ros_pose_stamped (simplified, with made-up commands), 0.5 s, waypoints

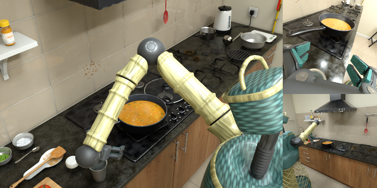R 629 -195 152, 3 -82 -57, -100 3 -9, 112. Base. Camera 162 608 1098, 29 -76 -58, -94 -35 -1
pose: {position: {x: 0.6295, y: -0.1949, z: 0.1518}, orientation: {x: 0.603, y: -0.651, z: 0.350, w: 0.301}}
gripper: {position: 0.1120}
base: {forward: 0.0000, left: 0.0000, turn_left: 0.000}

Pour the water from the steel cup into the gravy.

pose: {position: {x: 0.6402, y: -0.0638, z: 0.1148}, orientation: {x: 0.671, y: -0.519, z: 0.419, w: 0.324}}
base: {forward: 0.0000, left: -0.0001, turn_left: 0.000}
